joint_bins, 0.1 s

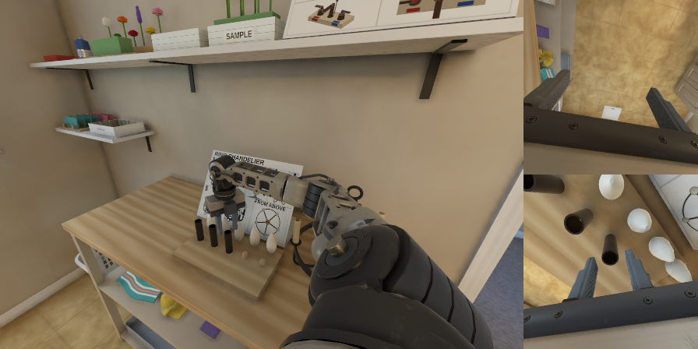R joints 42 67 -35 77 -108 95 31, 434 -509 957, 0 0 -100, -51 -86 0, 40. L joints 149 14 -119 75 -34 98 -130, 398 67 1327, 0 0 -100, 0 100 0, 110. Torso joints 477. Base. Head -62 24. Camera 83 -81 1385, 43 -81 -41, -88 -47 0

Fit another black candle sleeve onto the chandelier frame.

126 127 127 126 127 124 127 94 128 128 128 128 128 128 128 255 128 128 128 128 128 128
